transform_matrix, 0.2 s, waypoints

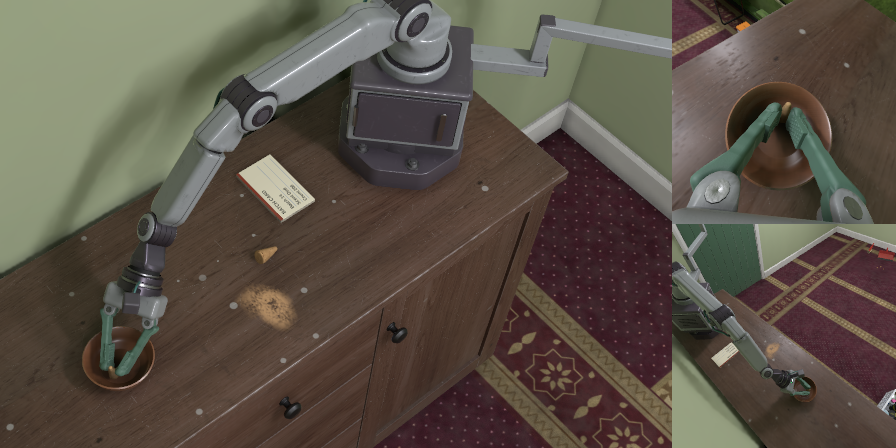R 531 -413 28, 74 -20 -64, -27 -96 -1, 9. Camera 1336 -105 1565, -59 0 -81, -8 99 6
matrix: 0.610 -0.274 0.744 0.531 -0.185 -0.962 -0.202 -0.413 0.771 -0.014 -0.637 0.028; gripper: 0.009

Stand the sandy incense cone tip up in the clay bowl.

matrix: 0.610 -0.274 0.743 0.531 -0.185 -0.962 -0.203 -0.413 0.770 -0.014 -0.637 0.026; gripper: 0.006
